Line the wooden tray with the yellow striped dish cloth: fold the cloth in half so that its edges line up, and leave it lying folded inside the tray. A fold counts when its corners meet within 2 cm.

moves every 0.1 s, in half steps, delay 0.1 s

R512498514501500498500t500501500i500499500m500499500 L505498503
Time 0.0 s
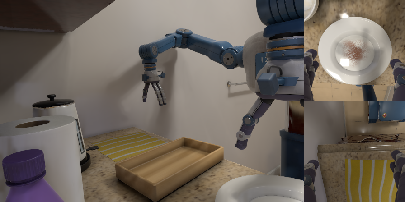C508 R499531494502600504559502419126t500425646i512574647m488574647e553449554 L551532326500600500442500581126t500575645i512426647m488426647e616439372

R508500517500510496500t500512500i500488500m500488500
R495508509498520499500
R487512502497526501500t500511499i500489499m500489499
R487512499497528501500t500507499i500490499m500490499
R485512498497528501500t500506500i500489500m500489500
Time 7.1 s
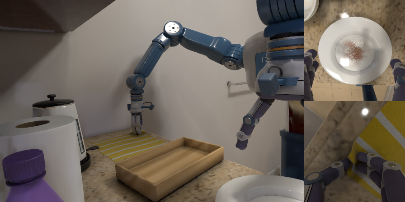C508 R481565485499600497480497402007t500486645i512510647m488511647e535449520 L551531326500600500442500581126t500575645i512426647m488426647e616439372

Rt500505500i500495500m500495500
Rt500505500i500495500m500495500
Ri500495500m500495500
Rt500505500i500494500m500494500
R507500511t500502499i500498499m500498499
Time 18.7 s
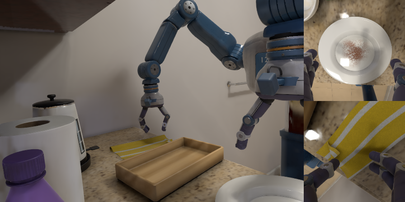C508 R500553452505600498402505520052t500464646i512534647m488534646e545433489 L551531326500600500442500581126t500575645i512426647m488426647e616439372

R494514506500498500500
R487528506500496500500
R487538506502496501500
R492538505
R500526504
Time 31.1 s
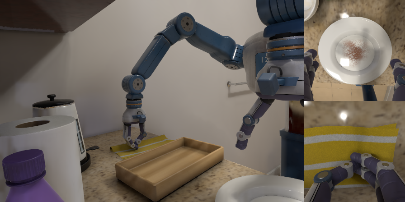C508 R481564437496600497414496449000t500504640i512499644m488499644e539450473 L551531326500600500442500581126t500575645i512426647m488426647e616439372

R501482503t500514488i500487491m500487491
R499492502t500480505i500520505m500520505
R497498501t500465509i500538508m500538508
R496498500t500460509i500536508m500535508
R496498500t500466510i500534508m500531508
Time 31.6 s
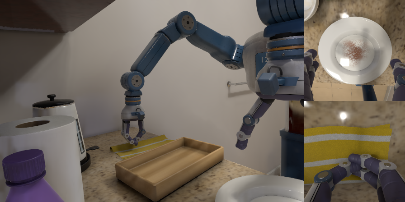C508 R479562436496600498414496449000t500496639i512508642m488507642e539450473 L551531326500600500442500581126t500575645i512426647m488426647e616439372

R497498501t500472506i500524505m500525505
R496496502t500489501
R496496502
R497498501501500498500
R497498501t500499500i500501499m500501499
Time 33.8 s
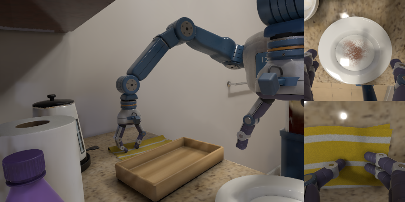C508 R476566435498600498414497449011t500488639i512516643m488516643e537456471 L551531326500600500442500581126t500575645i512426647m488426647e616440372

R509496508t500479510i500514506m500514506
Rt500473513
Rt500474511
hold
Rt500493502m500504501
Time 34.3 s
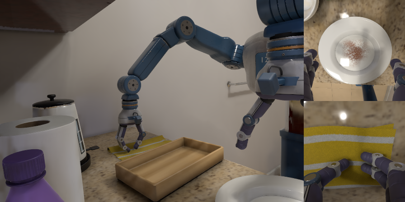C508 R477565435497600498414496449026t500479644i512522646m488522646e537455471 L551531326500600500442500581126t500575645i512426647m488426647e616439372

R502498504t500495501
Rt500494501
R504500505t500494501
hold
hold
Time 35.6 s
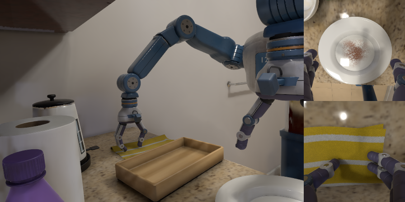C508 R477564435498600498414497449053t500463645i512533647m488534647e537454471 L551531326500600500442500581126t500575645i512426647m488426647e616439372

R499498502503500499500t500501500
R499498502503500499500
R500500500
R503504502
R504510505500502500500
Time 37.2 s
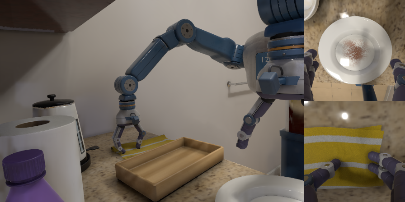C508 R476566434499600499414499449033t500476643i512526645m488526645e537458470 L551531326500600500442500581126t500575645i512426647m488426647e616440372

R510506511t500534483i500471489m500470489
R508502510t500518493i500482495m500481495
R509498508t500505501i500492500m500491499
Rt500501503i500495501m500494500
Rt500498504i500498501m500497501
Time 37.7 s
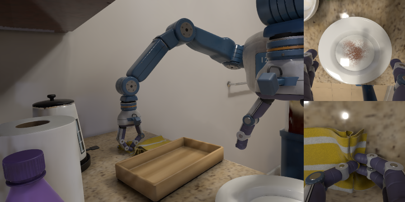C508 R477566435499600499414499449000t500497637i512508642m488509642e537457470 L551531326500600500442500581126t500575645i512426647m488426647e616439372

Rt500494505i500501502m500500502
Rt500493505i500502502m500502502
Rt500494504i500503503
Rt500495503m500503502
Rm500503502
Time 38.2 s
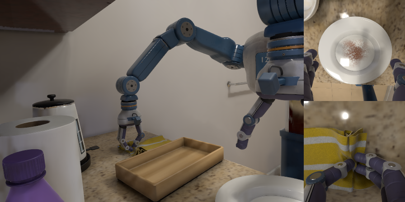C508 R477566435499600499414499449000t500492642i512508644m488509644e537456470 L551531326500600500442500581126t500575645i512426647m488426647e616439372

Rt500496502i500503502
Rt500496502
R504504505t500506498i500495499m500494499
R504500505t500520489i500485493m500484493
R506486506t500531478i500474485m500474485
R509466508t500531477i500474485m500474485
R516442512
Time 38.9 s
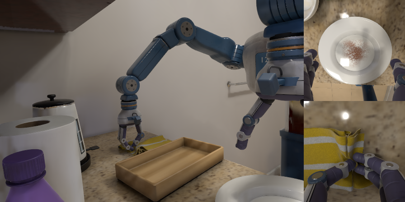C508 R477564435500600500414500449000t500495642i512505644m488506644e538454471 L551532326500600500442500581126t500575645i512426647m488426647e616440372

R521424515i500475485m500474485
R519438514
R511472509
Ri500475484m500474484
hold
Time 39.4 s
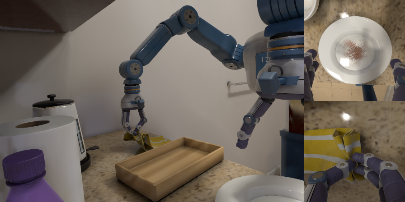C508 R481552437499600499414499449000t500495642i512505644m488505644e541444475 L551531326500600500442500581126t500575645i512426647m488426647e616439372

hold
R504496505
hold
R505494503
hold
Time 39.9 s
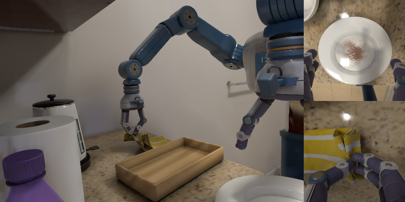C508 R481552437500600500414499449000t500495642i512505644m488505644e541444475 L551531326500600500442500581126t500575645i512426647m488426647e616439372

hold
hold
hold
R525462517503500495500
R543426529506500490500
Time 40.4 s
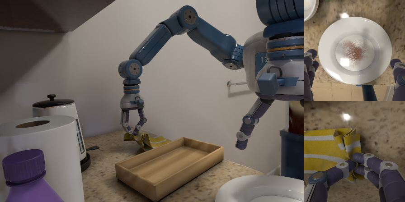C508 R481551437500600500414500449000t500495642i512505644m488505644e542442475 L551531326500600500442500581126t500575645i512426647m488426647e616439372

R552410534507500488500
R555412533510500487500
R557412530511498486500
R558414524512494484500
R560418520513492482500
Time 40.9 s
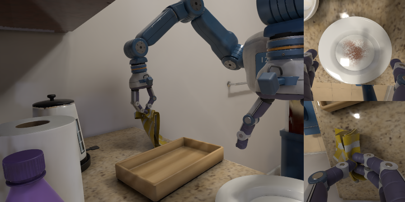C508 R495529445511599507416514448000t500495642i512505644m488505644e552427482 L551531326500600500442500581126t500575645i512426647m488426647e616440372

R565418516514488481500
R572422509513486480500
R577428500513484480500
R580438483511484478500t500530477
R584452467508486479500
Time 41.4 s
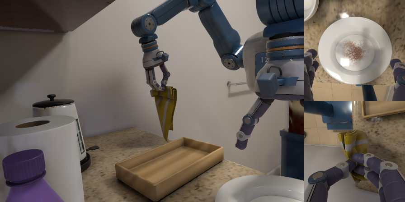C508 R513509447526594521426533441000t500495642i512504644m488505644e565419479 L551531326500600500442500581126t500575645i512426647m488426647e616439372

R583470452503490480500
R583486441499494483500
R581500432495498485500
R575512431492500486500
R565532432494500487500
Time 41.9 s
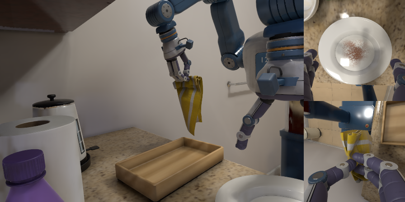C508 R534504432538590524436544437000t500495641i512504644m488505644e577419464 L551531326500600500442500581126t500575645i512426647m488426647e616439372

R551544440496500488500
R532534463
hold
R506500501497500498500
hold
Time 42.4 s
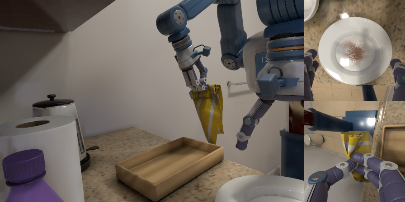C508 R542511421543587522439546436000t500495641i512504644m488505644e579423457 L551532326500600500442500581126t500575645i512426647m488426647e616439372

hold
hold
hold
hold
hold
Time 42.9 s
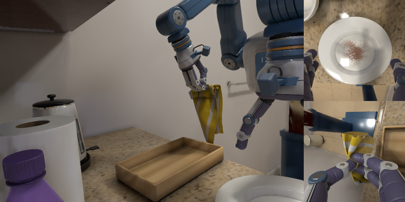C508 R542511421544587521439546436000t500495641i512504644m488505644e579423457 L551531326500600500442500581126t500575645i512426647m488426647e616439372

hold
hold
hold
hold
hold
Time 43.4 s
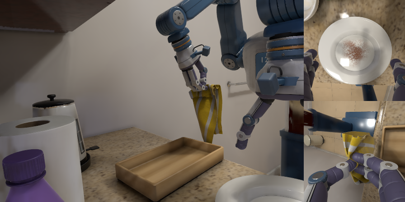C508 R542511421544587521439546436000t500495641i512504644m488505644e579423457 L551531326500600500442500581126t500575645i512426647m488426647e616439372

hold
hold
hold
hold
hold
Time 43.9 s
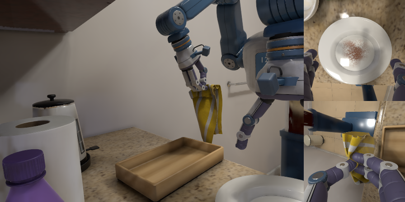C508 R542511421544587521439546436000t500495641i512504644m488505644e579423457 L551531326500600500442500581126t500575645i512426647m488426647e616439372

hold
hold
hold
R486530484498500503500
R466562463498500508500
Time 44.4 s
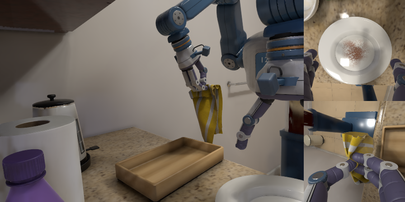C508 R542512421544588521439546436000t500495641i512504644m488505644e577425456 L551531326500600500442500581126t500575645i512426647m488426647e616439372

R453568450498500511500
R446560443496500514500
R446554443495502516500
R448552443494502517500
R449554445493500519500
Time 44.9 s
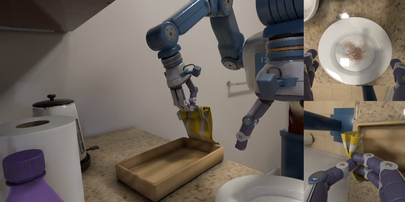C508 R527529406534592518434537435000t500495641i512504644m488505644e565441448 L551532326500600500442500581126t500575645i512426647m488426647e616439372

R457556455494500517500
R475538475495502511500
R496512495
hold
hold
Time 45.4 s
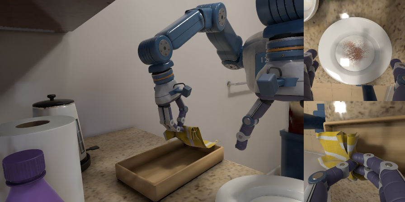C508 R518538398525596515430529435000t500495641i512504644m488505644e561450445 L551532326500600500442500581126t500575645i512426647m488426647e616439372

R512498507
hold
hold
hold
hold
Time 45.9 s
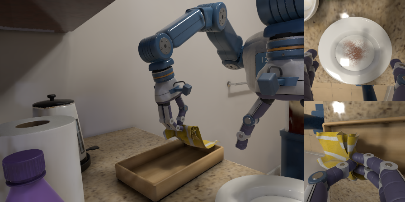C508 R517538397524596514429528435000t500495641i512504644m488505644e561450445 L551532326500600500442500581126t500575645i512426647m488426647e616439372

hold
hold
R493534493499500506500
R472564476496500514500
R463580468492500521500
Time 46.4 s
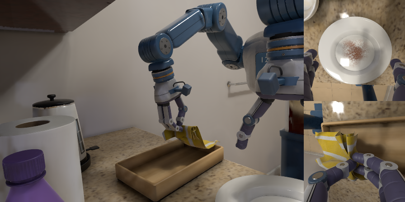C508 R515541394520597513428524434000t500495641i512504644m488505644e559456444 L551531326500600500442500581126t500575645i512426647m488426647e616439372

R465576469490500524500
R476560478489500522500
R489544491489500514500
R504528505493500507500
hold
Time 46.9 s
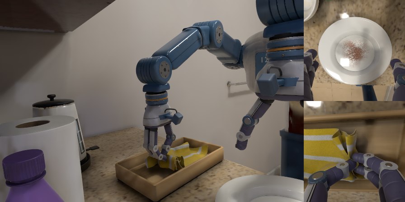C508 R503555384502600502426503433000t500495641i512504644m488505644e556466441 L551531326500600500442500581126t500575645i512426647m488426647e616439372

hold
hold
R527516526
hold
hold
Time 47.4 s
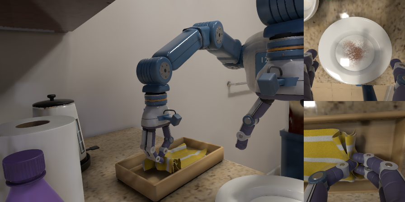C508 R502554382500600501425500433000t500495641i512504644m488505644e556466441 L551531326500600500442500581126t500575645i512426647m488426647e616439372

hold
hold
R520524524504500498500
R514530520501500498500
R519540523
R526546530
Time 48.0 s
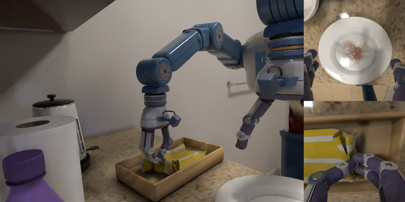C508 R500556381498600499425498433000t500495641i512504644m488505644e555469441 L551531326500600500442500581126t500575645i512426647m488426647e616439372

R535544535509498494500
R539540540511498490500
R538532537
hold
R535522535
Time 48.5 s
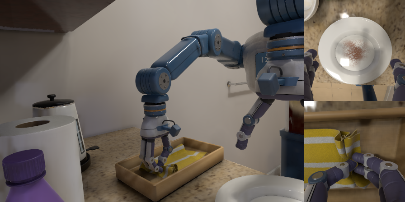C508 R501561382500600500426500433000t500495641i512504644m488505644e555472441 L551531326500600500442500581126t500575645i512426647m488426647e616439372

hold
R533520534509500494500
hold
R530522535
hold
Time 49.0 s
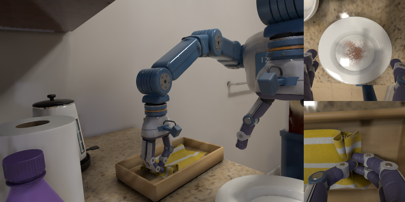C508 R501561382500600501426501433000t500495641i512504644m488505644e555473441 L551531326500600500442500581126t500575645i512426647m488426647e616439372

hold
hold
R530520532503500495500t500527481i500478487m500478487
R526520530502500497500t500510494i500494496m500493496
R527520528t500487502i500513502m500512502
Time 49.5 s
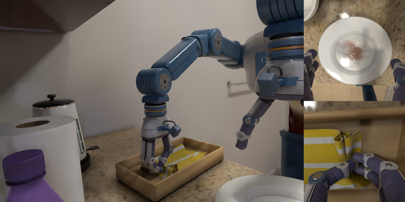C508 R501561382499600500426499433000t500495642i512504644m488505644e555472441 L551531326500600500442500581126t500575645i512426647m488426647e616439372

R527520528505500496500t500479504i500521503m500520503
R527520528505500496500t500476504i500523503m500522503
R526520530505500496500t500486503i500513502m500513502
R526520530502500497500t500494501m500505500
R526518530t500500501i500501500
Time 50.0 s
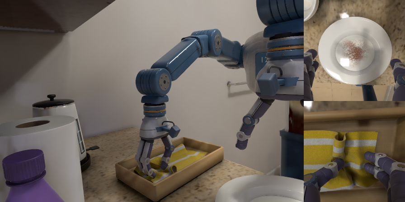C508 R500561380498600498426497433035t500473646i512526647m488526647e555472441 L551531326500600500442500581126t500575645i512426647m488426647e616439372

R527520528504500498500t500501500i500499500m500499500
R527520528i500499500
R526520527505498496500
R524514529503498495500
R530478532
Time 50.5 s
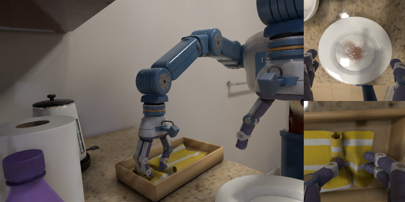C508 R498561379496600496426494433034t500474646i512525647m488525647e555472441 L551531326500600500442500581126t500575645i512426647m488426647e616439372

R535438535503500495500t500495500i500506500m500506500
R546422544502500492500t500483500i500518500m500518500
R558428554500500488500t500483500
R569440563500498484500
R572458567502498482500
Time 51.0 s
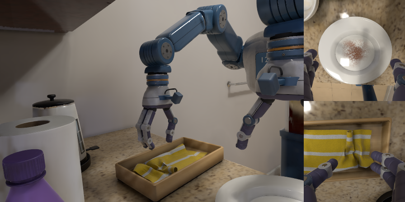C508 R506539386500600492426495433066t500458646i512541647m488541647e563446446 L551531326500600500442500581126t500575645i512426647m488426647e616440372

R551480547
R524494519501500494500
hold
hold
hold
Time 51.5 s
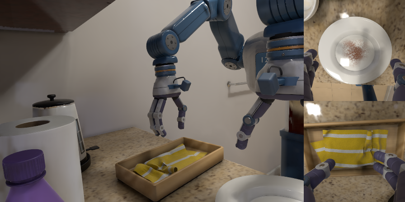C508 R511537392505600493426499433069t500456646i512542647m488542647e566440448 L551532326500600500442500581126t500575645i512426647m488426647e616439372

hold
hold
R506500501
R506500501
hold
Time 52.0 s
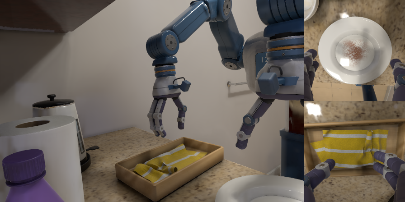C508 R511537392505600493426499433069t500456646i512542647m488542647e566440448 L551531326500600500442500581126t500575645i512426647m488426647e616439372

hold
hold
R514504508495500497500t500488500i500512500m500512500
R520512513489500495500t500476500i500524500m500524500
R524516515487500494500t500476500i500524500m500524500
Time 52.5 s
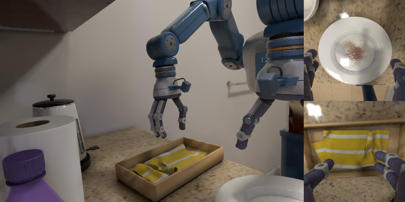C508 R513539393507599490425498433090t500446646i512553647m488553647e566439449 L551531326500600500442500581126t500575645i512426647m488426647e616439372

R524514515487500494500t500483499i500516499m500516499
R524514515484500495500t500493499
R524514515486500496500
R523516516487502494500
R523520516487502494500
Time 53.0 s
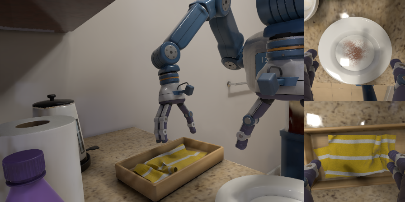C508 R518543396511597478425494435121t500430645i512568646m488568647e566435452 L551531326500600500442500581126t500575645i512426647m488426647e616439372

R522522514487500494500
R522522514489500495500
R520524513490500496500
R518526509492500498500t500501500
R515530507
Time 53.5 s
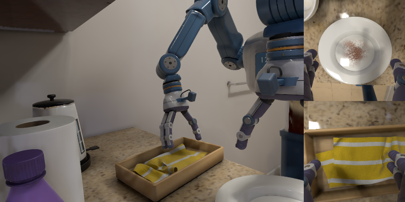C508 R522550399514594469424490436122t500429645i512568646m488568646e564436454 L551531326500600500442500581126t500575645i512426647m488426647e616439372

R511532505497500498500
R508530502
R508530502
R508522502
R508516502
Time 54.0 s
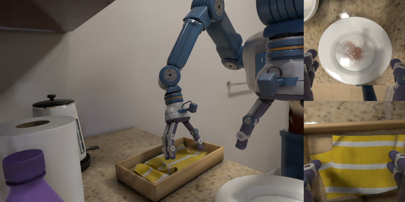C508 R523559400515593468424490436121t500430645i512568646m488568646e560440452 L551531326500600500442500581126t500575645i512426647m488426647e616439372

R506512501
R506510501
hold
R508502502
hold
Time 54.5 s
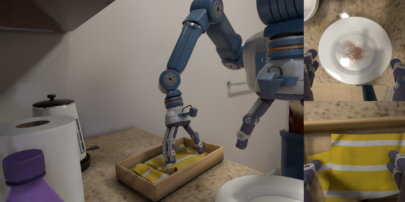C508 R523561400515593468424491436121t500430645i512568646m488568646e560442452 L551531326500600500442500581126t500575645i512426647m488426647e616439372

hold
R509502496
R513502494
R515502491t500500501
R514502488t500500501
R513502489
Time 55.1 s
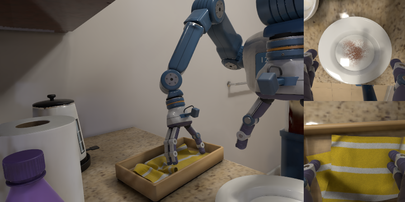C508 R524561398516594468424491436123t500428645i512568646m488568646e561442450 L551531326500600500442500581126t500575645i512426647m488426647e616439372

R515502491t500502501
Rt500503501
Rt500504501
hold
Rt500505502
R505502499
R508502495t500505502
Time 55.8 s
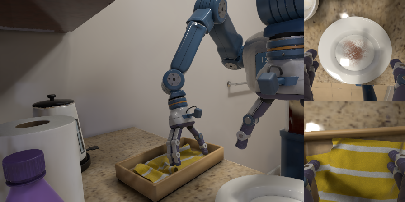C508 R526561396516594468424491436123t500428645i512568646m488568646e562443449 L551531326500600500442500581126t500575645i512426647m488426647e616439372

R511502490t500506502
R512502488
R512500488t500506502
R510494492
R507484497t500509500i500494500m500494500
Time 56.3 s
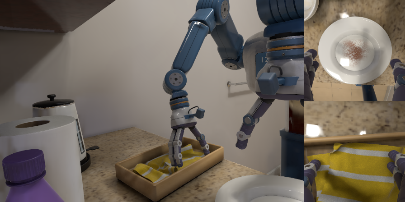C508 R527560394516594468424491436120t500431646i512568646m488568646e564443447 L551531326500600500442500581126t500575645i512426647m488426647e616440372

R501468498t500511499i500488500m500488500
R498454496499500502500i500488500m500488500
R493452489505500503500t500506499i500489500m500489500
R487460478510498506500t500505500i500495500m500495500
R484476469515498507500t500502500i500499500m500499500
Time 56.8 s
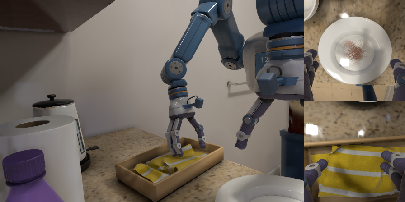C508 R524551391513595471424491436093t500444646i512554647m488554647e567439448 L551531326500600500442500581126t500575645i512426647m488426647e616439372

R484490465516498508500t500507502i500490501m500490501
R485498467518500509500t500500499i500499500m500499500
R487502468518498509500t500504500i500495500m500495500
R487504468518498509500t500500499i500503499m500503499
R487502471518500509500i500502500
